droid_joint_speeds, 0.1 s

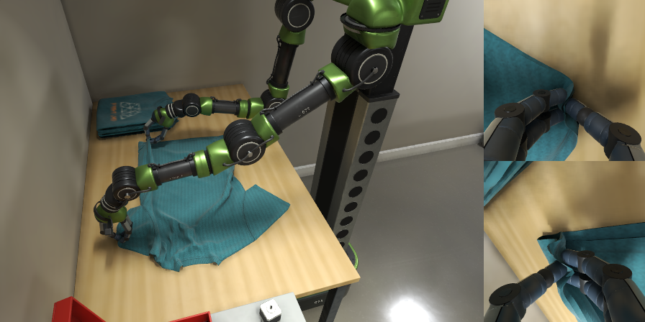R joints 6 2 99 -7 -26 -159, 660 -274 859, 59 6 -81, -78 31 -54, 0, tips 0 -5 144, 12 5 147, -12 4 145. L joints -1 51 33 8 -46 168, 795 199 839, -3 0 -100, 99 -16 -3, 0, tips 0 9 146, 12 -5 146, -12 -4 146. Torso joints 609. Base. Camera 627 953 1716, -22 -74 -64, -96 28 1

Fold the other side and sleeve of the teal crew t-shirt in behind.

[0.00, 0.00, 0.00, 0.00, 0.00, 0.00, 1.00, 0.000, 0.000, 0.000, 0.000, 0.000, 0.000, 0.000, 0.000, 0.000, -0.01, -0.39, 0.87, -0.06, -0.26, 0.06, 1.00, 0.000, 0.000, 0.000, 0.000, 0.000, 0.000, 0.000, 0.000, 0.000, 0.001, 0.000, 0.000, 0.00]
